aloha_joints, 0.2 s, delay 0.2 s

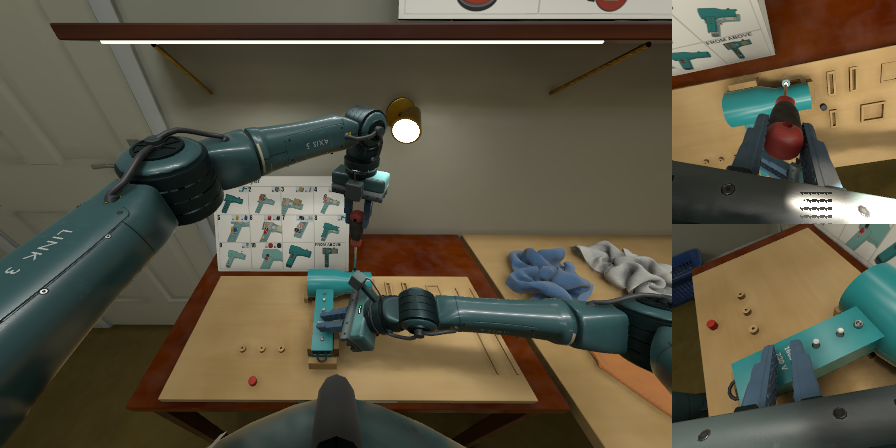R joints 59 43 -93 118 -130 25 10, 373 25 815, 21 79 -57, 97 -26 0, 14. L joints 98 -4 -93 52 -81 93 -148, 537 -49 973, 0 0 -100, -41 -91 0, 31. Torso joints 348. Base. Head 0 38. Camera 116 0 1289, 79 0 -61, 0 -100 0
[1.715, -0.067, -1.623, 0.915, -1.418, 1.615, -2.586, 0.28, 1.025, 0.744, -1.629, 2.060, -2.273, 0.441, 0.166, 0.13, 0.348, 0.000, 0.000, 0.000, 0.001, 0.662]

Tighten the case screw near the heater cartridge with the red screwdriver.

[1.731, -0.065, -1.642, 0.929, -1.390, 1.605, -1.733, 0.00, 1.025, 0.743, -1.629, 2.058, -2.273, 0.443, 0.166, 0.13, 0.348, 0.000, 0.000, 0.000, 0.002, 0.662]
